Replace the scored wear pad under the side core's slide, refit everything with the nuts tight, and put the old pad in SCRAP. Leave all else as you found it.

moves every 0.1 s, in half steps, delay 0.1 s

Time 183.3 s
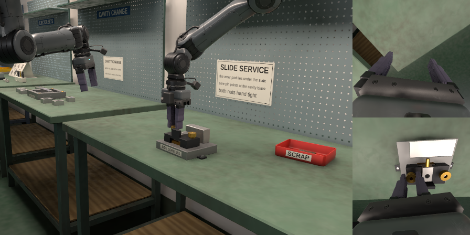C511 R499562523500600500558500419025e560455496 L409538590515598508486510401094e378497499

R502504501500612500500
R502504501500610500500
R502504501500610500500
R502504501500612500500
R502504501500612500500e496512486
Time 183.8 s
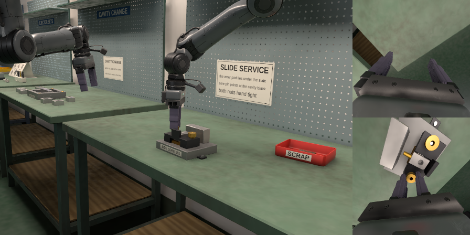C511 R499563522500600500459500409025e560459490 L409538590515598508486510401094e378497499

R502504501500610500500
R502504501500610500500
R502504501500612500500
R502504501500612500500
R500504503500610500500e493510486
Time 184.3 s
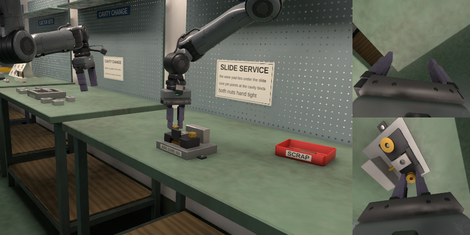C511 R499563522500600500401500490025e559462485 L409538590515598508486510401094e378497499

R500504503500610500500
R500504503500612500500
R502504501500604500500
R502504501500564500500
R502504501500524500500
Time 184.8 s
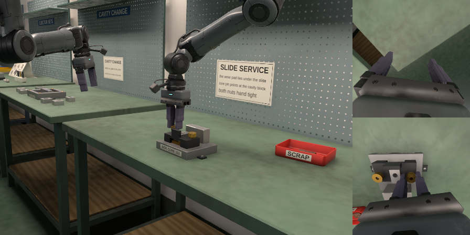C511 R499563522500600500430500571025e557465481 L409538590515598508486510401094e378497499

hold
hold
R500500500
hold
hold
hold
R500500500500500500511
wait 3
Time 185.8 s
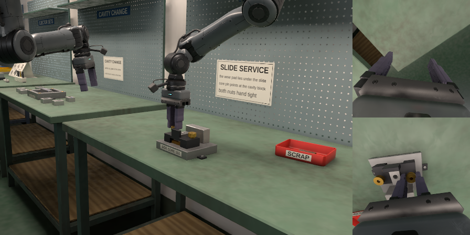C511 R499563522500600500431500573025e557465481 L409538590515598508486510401094e378497499

hold
hold
R500500500500496500500
R500502500500458500500
R502504501500412500500
